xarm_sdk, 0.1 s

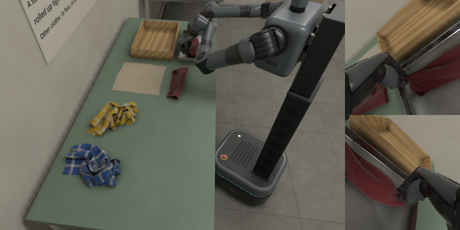R 694 -247 31, 0 0 -100, 87 49 0, 0, tips 17 36 125, 24 52 125, 6 51 125, -14 43 57. L 599 -28 54, -15 -9 -98, -86 -48 17, 0, tips 16 -37 125, 24 -50 125, 6 -48 125, -13 -41 60. Base. Camera -157 1144 963, 40 -55 -73, -80 -60 1
right.set_servo_cartesian([693.8, -247.0, 30.6, 179.8, -0.1, 119.6])
right.set_gripper_position(0)
right.move_thumb(16.6, 36.2, 124.5)
right.move_index(23.9, 51.9, 125.4)
right.move_middle(5.6, 50.5, 125.2)
right.move_ring(-13.6, 43.0, 56.7)
left.set_servo_cartesian([599.0, -27.9, 54.1, 170.0, -0.2, -61.1])
left.set_gripper_position(0)
left.move_thumb(16.2, -36.8, 124.8)
left.move_index(23.8, -50.4, 124.9)
left.move_middle(5.6, -48.2, 125.0)
left.move_ring(-13.3, -41.3, 60.4)
base.move(0.0, 0.0, 0.0)

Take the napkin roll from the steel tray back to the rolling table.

right.set_servo_cartesian([693.9, -247.0, 30.6, 179.8, -0.1, 119.6])
right.set_gripper_position(129)
right.move_thumb(16.7, 29.2, 123.5)
right.move_index(24.9, 64.4, 125.4)
right.move_middle(5.6, 64.8, 124.5)
right.move_ring(-13.5, 40.8, 62.9)
left.set_gripper_position(118)
left.move_thumb(17.2, -30.3, 123.8)
left.move_index(24.8, -63.0, 125.9)
left.move_middle(5.6, -63.0, 124.9)
left.move_ring(-13.3, -40.2, 65.5)
base.move(-0.1, 0.0, 0.0)
